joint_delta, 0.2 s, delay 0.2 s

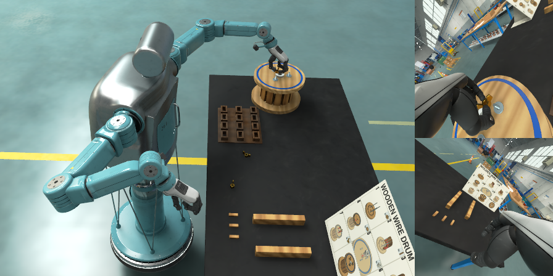R joints 105 104 -75 133 -94 75 -150, 364 -416 1105, 0 1 -100, 100 -1 0, 26, tips 16 18 124, 15 75 125, 6 43 74. L joints 99 81 -88 76 100 -59 -19, 513 550 1040, 0 0 -100, -98 20 0, 6, tips 17 -31 107, 18 -59 108, 6 -45 66. Torso joints 310. Base. Camera 616 -1130 2157, -19 70 -69, 96 28 2

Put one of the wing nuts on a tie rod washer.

R500500500500500500500499t500500500i500500500m500500500 L484502495512502519508497t500499499i501504498m500500500
